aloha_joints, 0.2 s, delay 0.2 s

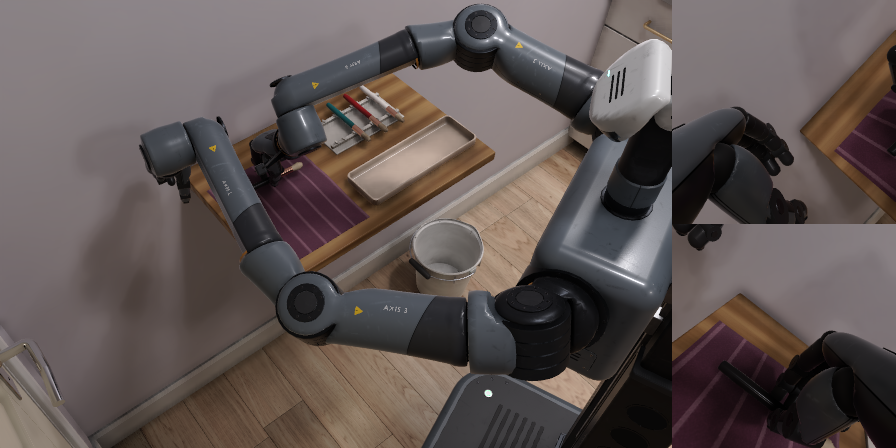R joints 100 30 -97 64 -107 68 -97, 680 -3 879, 1 -1 -100, 93 -37 2, 8, tips 17 34 124, 25 59 125, 6 58 125, -13 42 57. L joints 72 37 -46 59 71 -66 -3, 773 149 940, -1 1 -100, -84 55 1, 37, tips 17 -20 124, 26 -74 124, 6 -73 124, -13 -40 67. Torso joints 558. Base. Camera 61 722 1887, 34 -53 -78, -85 -52 -1
[1.256, 0.645, -0.807, 1.037, 1.245, -1.154, -0.046, 0.38, 0.017, -0.020, 0.124, 0.026, -0.074, 0.124, 0.006, -0.073, 0.124, -0.013, -0.040, 0.067, 1.739, 0.527, -1.694, 1.115, -1.868, 1.182, -1.690, 0.08, 0.017, 0.034, 0.124, 0.025, 0.059, 0.125, 0.006, 0.058, 0.125, -0.013, 0.042, 0.057, 0.558, 0.000, 0.000, 0.000]

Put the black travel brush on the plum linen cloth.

[1.256, 0.645, -0.807, 1.036, 1.246, -1.154, -0.046, 0.38, 0.017, -0.020, 0.124, 0.026, -0.073, 0.124, 0.006, -0.074, 0.124, -0.013, -0.040, 0.067, 1.724, 0.515, -1.702, 1.109, -1.882, 1.163, -1.687, 0.00, 0.018, 0.046, 0.120, 0.025, 0.053, 0.123, 0.006, 0.052, 0.122, -0.013, 0.042, 0.057, 0.558, 0.000, 0.000, 0.000]
